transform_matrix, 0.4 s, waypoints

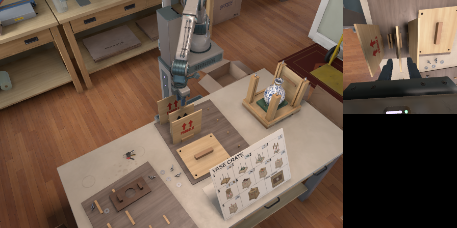R -324 -406 283, -1 1 -100, -4 -100 -1, 34. Base. Camera -814 -1258 1361, 29 57 -77, 86 -50 -5
matrix: 0.999 -0.042 -0.010 -0.324 -0.041 -0.999 0.008 -0.406 -0.010 -0.007 -1.000 0.283; gripper: 0.034
base: 0.000 0.000 0.000

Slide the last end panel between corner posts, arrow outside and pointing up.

matrix: 0.999 -0.043 0.003 -0.327 -0.043 -0.999 0.009 -0.405 0.003 -0.009 -1.000 0.183
